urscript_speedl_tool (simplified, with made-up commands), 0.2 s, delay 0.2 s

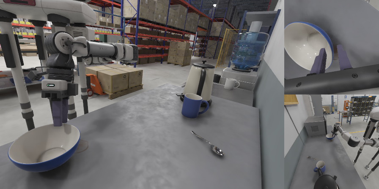R -226 244 358, 3 95 -30, -11 30 95, 26. Camera 321, 3 37 93, 100 -8 0

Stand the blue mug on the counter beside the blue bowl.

speedl(in_tool([-0.227, 0.063, -0.043, -0.16, -0.19, -0.14]), a=5)
rq_move(161)
